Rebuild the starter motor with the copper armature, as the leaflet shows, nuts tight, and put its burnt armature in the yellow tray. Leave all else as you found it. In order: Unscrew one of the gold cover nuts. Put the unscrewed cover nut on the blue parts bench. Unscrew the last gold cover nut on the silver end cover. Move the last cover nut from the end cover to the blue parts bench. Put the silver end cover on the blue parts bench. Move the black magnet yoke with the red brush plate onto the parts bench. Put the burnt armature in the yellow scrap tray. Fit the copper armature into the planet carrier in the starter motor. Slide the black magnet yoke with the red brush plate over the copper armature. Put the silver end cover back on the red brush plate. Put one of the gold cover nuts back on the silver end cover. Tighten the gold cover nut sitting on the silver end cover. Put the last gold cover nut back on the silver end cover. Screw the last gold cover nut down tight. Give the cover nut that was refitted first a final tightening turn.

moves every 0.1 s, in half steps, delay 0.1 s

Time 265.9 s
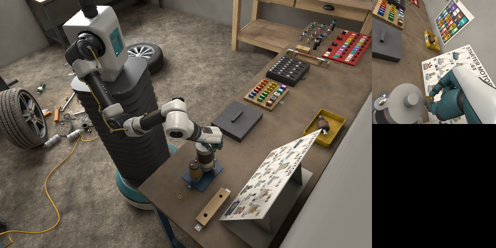C547 R510692395513599497597488520001t514535624i516557626m507543568r490540561l479540555e416681421

R499496504504600499500t504513496m500500497r500501497l500501498
R499496504503596499500
R498496506503598499500
R498496506503600497500m500501498r500501499l500501499
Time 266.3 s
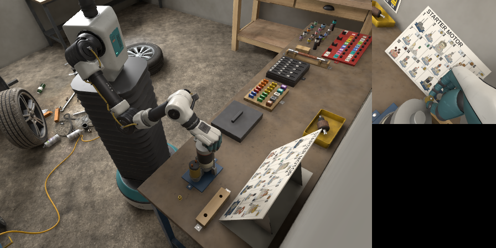C547 R509692395511599494585488449001t514534624i517557626m507543565r490541557l478540552e422689438

R498498506505604491500
R498498506505608487500
R498496506504608482500t504514495r499501499
R497498508500606477500
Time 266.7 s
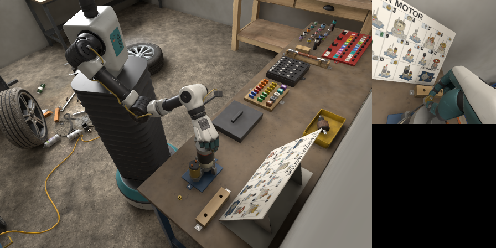C547 R509692395511599490526487404001t514534624i517557626m507544563r490542556l478541551e434687453

R497498509493606470500
R499498508490588473500
R500496506494550485500t505513496m500501500
hold
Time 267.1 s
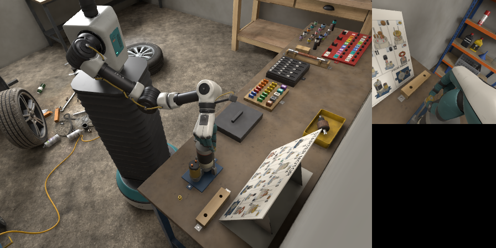C547 R509692396519595476454487412001t514535624i517557626m507544563r490543556l478541551e443679458

hold
R499496502502486505500t505511497i501487496
R500496500506466513500t502505499i500495499
R501496498508436520500t499499500i500501500
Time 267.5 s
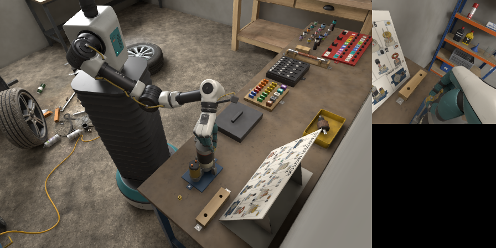C547 R509692396519595475450487414002t514534624i516557626m507545563r490543556l478541551e443679459

R503496499506412525500t499498500i501503500
R502496501502400526500t499496500i500504500
R500496500498394525500i500503499
R499496502494394517500
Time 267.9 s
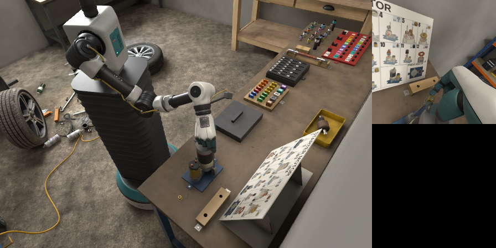C547 R510692396513599488508487401007t514531624i516561626m507545563r490543556l478541551e436685455

R499496502494396513500t501500500i499503500m500498503r500500503l500499502
R497496501495398507500i499502500m500499503r500499504l501498505
R497496501497398503500m500499507r501497505
R497496501497402501500m500500504r500498505
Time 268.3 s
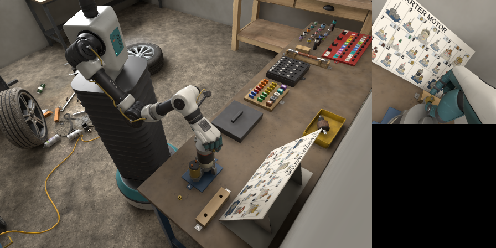C547 R510692395509599492575488435009t515530624i516564626m507544565r490542559l478540553e425689443

R497496501495402502500r500499505l500500502
R499496504493400502500m499500502r500501503l500500502
R499496504490398499500r500500502
R497496503487396495500m500500502r500500502l500500502
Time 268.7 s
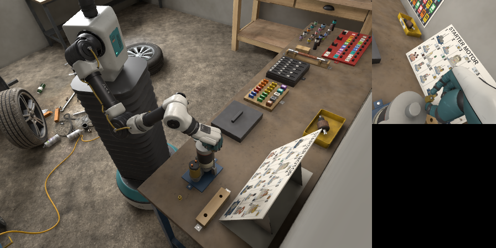C547 R510692395512599496599488502009t515530624i515564626m507544569r490540564l478539557e416684425

R495496502484394492500m500500502
R495498502482396485500m500500502l501500501
R493498502483398477500m500500502l501500501
R493496502486424478500m500500502
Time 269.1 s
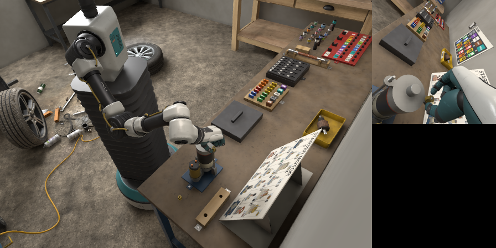C547 R510692396521598496569488571009t515530624i515564626m506543572r490540566l478539559e421673417

R495494502493464489500m500500502
hold
hold
R499496502500500500500i500498500
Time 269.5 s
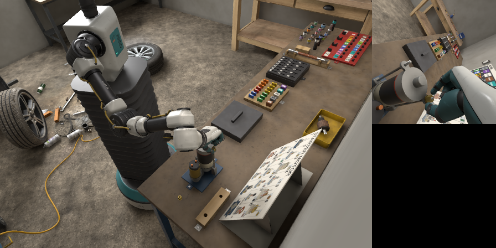C547 R509692396531595499540488591009t515530624i515564626m506543574r490540566l479539560e424669416

Rt500504500i500495500
R499496502500502500500i500495500
R499496504499504502500t500504500i500494500
R499496504501506503500t500504500i501494500
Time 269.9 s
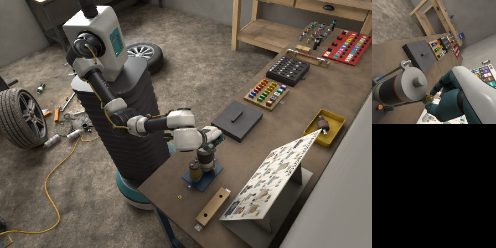C547 R509692395531595499540488591004t515533624i515560626m506543574r490540566l479539560e425669416

R499496504501508503500t500501500i500498499
R499498502502518505500t501506498i501494497m500500499r500500499l500500499
R499498502510552514500t501512496i502489496m500500497r500500497l500500497
R501496503516584520500t502514495i503486495
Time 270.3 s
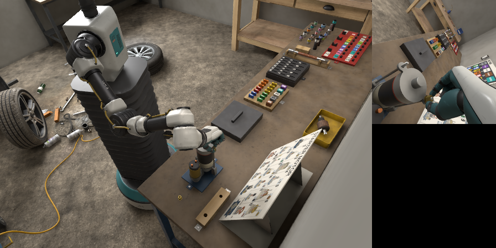C547 R510692396529596498547488587002t515534624i516558625m506543574r490540566l479539560e424670416

R501496503519602517500m500500497r500500497l501500497
R501496503519606511500i502485495m500500497r500500497
R499496504517606506500m500500497r500500497l501501498
R499496504514608503500m500500497r500500497l500501498
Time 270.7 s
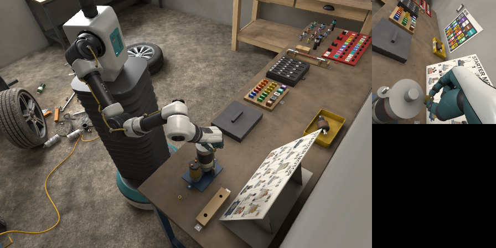C547 R510692395514599496592488537000t514535624i517558626m506544570r490540562l479539556e417679419

R501496504511606499500
R501496504505598498500t503513496m500500497r500501497l500500498
R498496506503596499500
R498498506503600499500t504514496i502487495m500500497r500501498l500501498
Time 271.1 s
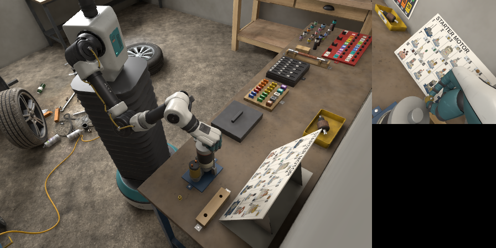C547 R509692395511599495588488454001t514534624i516557626m507544566r490540559l479540553e422689439

R499498504504604495500
R498498506505608491500m500501498r500501498
R498498506505610485500
R498498506503612480500
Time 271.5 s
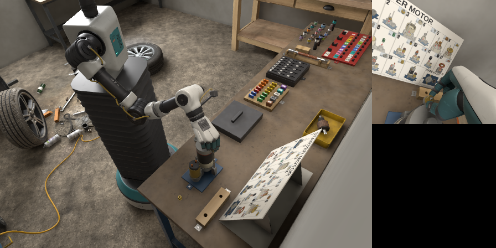C547 R509692395511599491541488409001t514534624i516557626m507544564r490541557l478541552e431688451

R497498508498610474500m500500499r499502499l500501499
R499498510491606471500
R499500510485600469500
R501500511480592472500
